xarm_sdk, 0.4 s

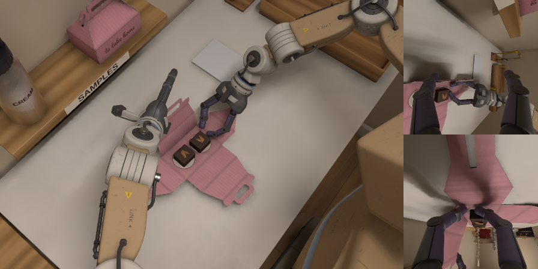R 492 -49 16, 14 66 -74, -98 19 -1, 13, tips 0 -15 146, 0 15 146. L 564 27 167, 42 -68 -61, 13 -61 78, 126, tips 0 74 146, 0 -72 147. Base. Camera 185 349 1003, 28 -34 -90, -75 -66 2
right.set_servo_cartesian([492.0, -49.1, 16.3, -179.4, 42.5, -100.7])
right.set_gripper_position(91)
right.move_thumb(0.0, -15.1, 146.0)
right.move_index(0.0, 15.0, 146.0)
left.set_servo_cartesian([564.5, 26.7, 167.4, 127.9, -9.6, 24.2])
left.set_gripper_position(850)
left.move_thumb(0.0, 73.6, 146.5)
left.move_index(0.0, -72.4, 147.0)
base.move(0.0, 0.0, 0.0)

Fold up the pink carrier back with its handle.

right.set_servo_cartesian([489.4, -48.6, 8.7, -180.1, 42.0, -101.0])
right.set_gripper_position(133)
right.move_thumb(0.0, -17.0, 147.1)
right.move_index(0.0, 19.3, 147.6)
left.set_servo_cartesian([514.5, 26.6, 165.6, 134.9, -0.8, 24.2])
left.move_thumb(0.0, 74.1, 146.0)
left.move_index(0.0, -71.7, 147.0)
base.move(0.2, 0.1, 0.0)
